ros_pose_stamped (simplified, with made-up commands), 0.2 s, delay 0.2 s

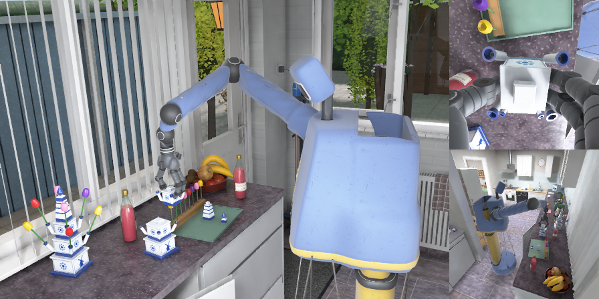R 730 -121 1190, 0 -1 -100, -93 36 0, 51, tips 0 -37 176, 15 36 178, -15 36 178. Base. Camera -47 1626 1950, 27 -92 -29, -96 -27 -5
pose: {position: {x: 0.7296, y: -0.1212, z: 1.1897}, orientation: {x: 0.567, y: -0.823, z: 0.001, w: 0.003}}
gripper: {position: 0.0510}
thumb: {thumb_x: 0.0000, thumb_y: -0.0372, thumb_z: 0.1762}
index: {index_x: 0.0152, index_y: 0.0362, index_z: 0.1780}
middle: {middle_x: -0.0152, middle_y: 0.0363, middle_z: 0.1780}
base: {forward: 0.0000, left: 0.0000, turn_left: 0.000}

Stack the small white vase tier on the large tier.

pose: {position: {x: 0.7562, y: -0.0389, z: 1.1715}, orientation: {x: 0.571, y: -0.821, z: -0.001, w: 0.000}}
gripper: {position: 0.0358}
thumb: {thumb_x: 0.0000, thumb_y: -0.0222, thumb_z: 0.1722}
index: {index_x: 0.0152, index_y: 0.0241, index_z: 0.1751}
middle: {middle_x: -0.0152, middle_y: 0.0242, middle_z: 0.1756}
